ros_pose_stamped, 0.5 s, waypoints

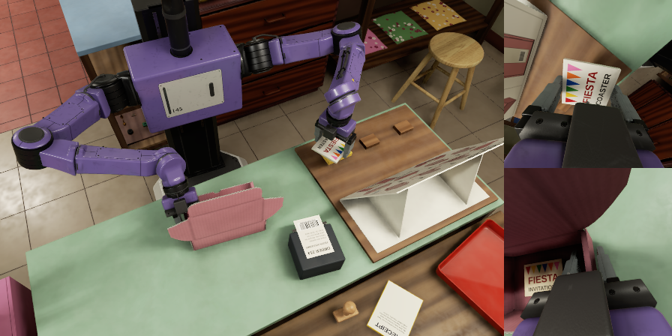R 528 -134 36, 65 3 -76, -6 -99 -9, 34. L 440 347 116, -2 6 -100, -87 -50 -1, 90. Base. Camera 1038 -138 1031, -54 20 -82, 36 93 -1
right_pose: {position: {x: 0.5278, y: -0.1344, z: 0.0363}, orientation: {x: -0.938, y: 0.044, z: -0.343, w: 0.030}}
right_gripper: {position: 0.0338}
left_pose: {position: {x: 0.4399, y: 0.3466, z: 0.1165}, orientation: {x: -0.866, y: 0.499, z: 0.026, w: 0.021}}
left_gripper: {position: 0.0896}
base: {forward: 0.0000, left: 0.0000, turn_left: 0.000}

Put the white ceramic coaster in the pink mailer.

right_pose: {position: {x: 0.5277, y: -0.1350, z: 0.0362}, orientation: {x: -0.938, y: 0.044, z: -0.343, w: 0.030}}
left_pose: {position: {x: 0.4773, y: 0.1413, z: 0.1243}, orientation: {x: -0.983, y: 0.182, z: 0.005, w: 0.005}}
left_gripper: {position: 0.0860}
